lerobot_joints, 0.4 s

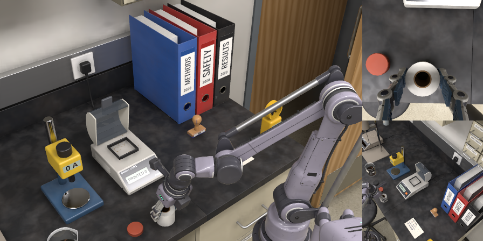R joints -9 -10 128 -17 78 56, 327 -13 948, 25 -24 -94, -71 -71 0, 53. Camera 189 781 1881, 9 -79 -61, -99 -12 0
{"j1.pos": -9.4, "j2.pos": -10.3, "j3.pos": 127.7, "j4.pos": -16.6, "j5.pos": 78.2, "j6.pos": 56.0, "grip.pos": 50}

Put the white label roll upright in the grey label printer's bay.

{"j1.pos": -3.9, "j2.pos": -14.1, "j3.pos": 112.7, "j4.pos": -15.4, "j5.pos": 76.7, "j6.pos": 50.6, "grip.pos": 39}
